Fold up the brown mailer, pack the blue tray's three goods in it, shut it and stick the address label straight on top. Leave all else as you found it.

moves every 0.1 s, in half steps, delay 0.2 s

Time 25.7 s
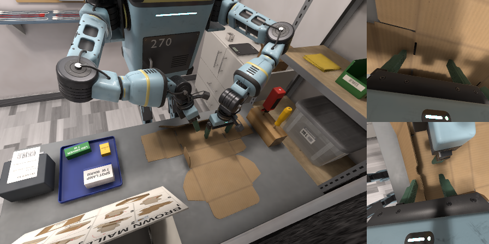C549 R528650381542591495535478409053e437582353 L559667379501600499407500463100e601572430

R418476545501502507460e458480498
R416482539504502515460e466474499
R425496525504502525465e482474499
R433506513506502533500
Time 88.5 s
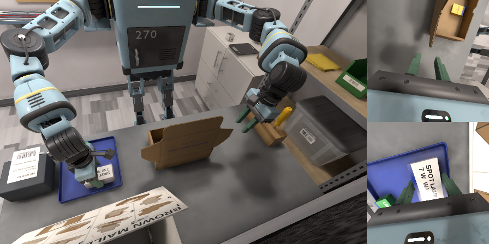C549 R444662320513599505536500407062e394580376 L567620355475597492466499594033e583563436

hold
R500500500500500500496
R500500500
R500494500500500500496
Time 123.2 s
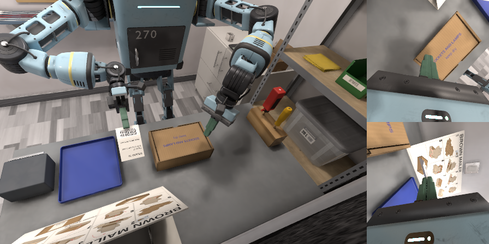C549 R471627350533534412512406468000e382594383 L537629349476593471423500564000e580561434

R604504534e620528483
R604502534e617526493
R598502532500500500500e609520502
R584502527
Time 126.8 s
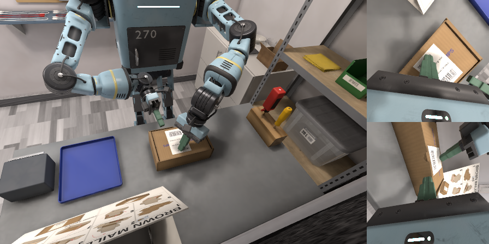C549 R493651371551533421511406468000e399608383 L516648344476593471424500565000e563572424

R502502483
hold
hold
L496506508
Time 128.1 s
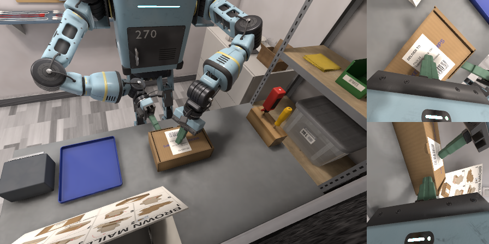C549 R492653368555532423511406468000e395607383 L513648353476592470424501565000e569568427

L490506532
L490506532
L488506533
L488506533
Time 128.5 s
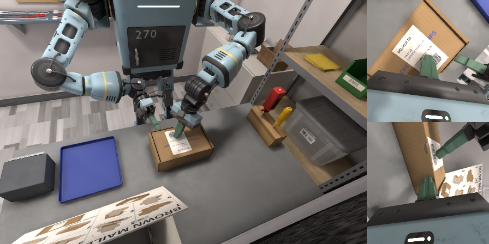C549 R492653368554533423511406468000e396607383 L510648359476592471424501565000e571566428

L490506526
hold
hold
L500504503
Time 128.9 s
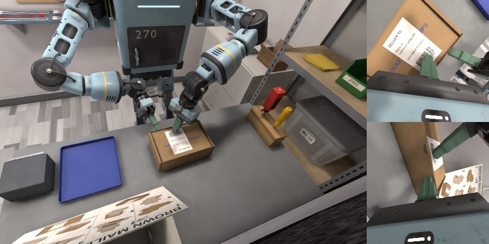C549 R492653368554533423511406468000e396607383 L508649365476592471424501565000e572564428

hold
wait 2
R485496520503500500540 L501474502
R466488535506500501500 L507444505502500499540
R447476514511500504500e447466501 L526428513
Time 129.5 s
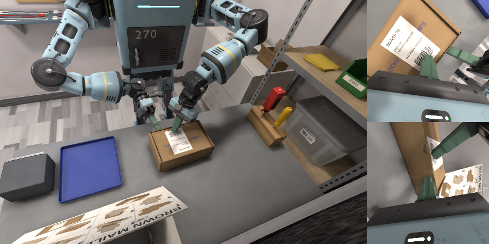C549 R491653369554533423511406468006e395607384 L508647365476593472424500565000e572563429

R438466481515498506500e428438499 L545436528500500500500
R433458459515498506500e416426504 L563448534e557462549
R434458456516500507500e414426515 L573460539e560470555
R435458455516500507500e419428524 L572462542e559476560
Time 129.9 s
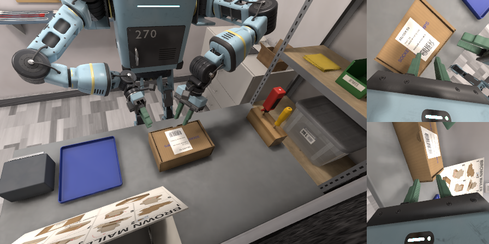C549 R479646368554542427515410459040e380596384 L517633370476593471424500565040e581554436

R436456456517500505500e423430532 L570460542e556480563
R441464462517500505500 L563470537e548488556
R452468469511500504500 L552474530
R472480481507500502500 L531482516
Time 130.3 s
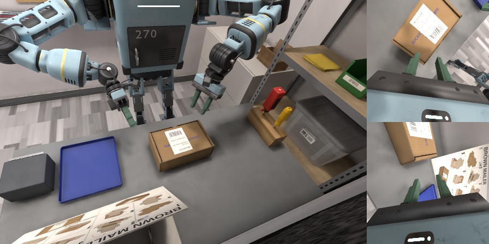C549 R465637359552553433518416448040e364582391 L532626378476593471424500565040e593550449

R491496492 L511496507
hold
hold
hold
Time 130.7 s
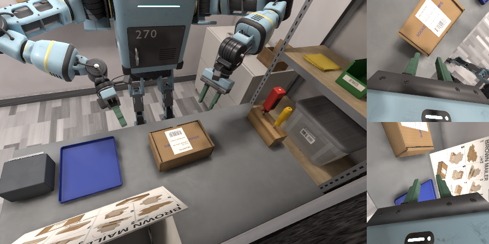C549 R461635356551555434519418446040e360579393 L536623381476593471424500565040e596550453

hold
hold
R500500500
hold
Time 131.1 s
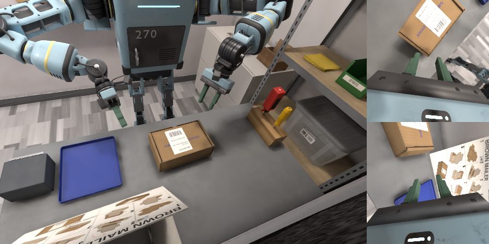C549 R462635356551555434519418446040e360579393 L536623381476593471424500565040e596550453

hold
hold
hold
hold
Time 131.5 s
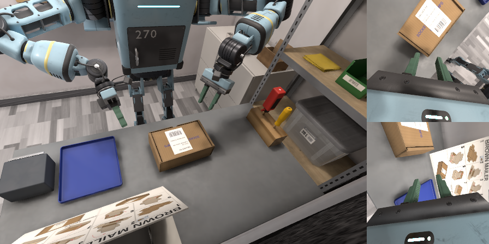C549 R462635356551555434519418446040e360579393 L536623381476593471424500565040e596550453

done
